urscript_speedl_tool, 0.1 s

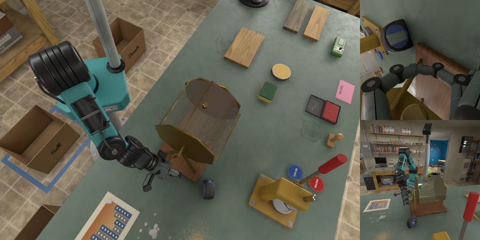R 27 799 142, 69 69 -22, -64 72 26, 0, tips 0 -9 107, 19 75 116, 0 3 109, -19 75 117. Camera 875, 4 90 42, 100 -5 0

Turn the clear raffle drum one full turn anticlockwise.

speedl(in_tool([0.024, -0.078, 0.052, 0.00, 0.00, 0.00]), a=5)
rq_move(255)
set_thumb([0.000, 0.000, 0.000])
set_index([0.000, 0.000, 0.000])
set_middle([0.000, 0.000, 0.000])
set_ring([0.000, 0.000, 0.000])
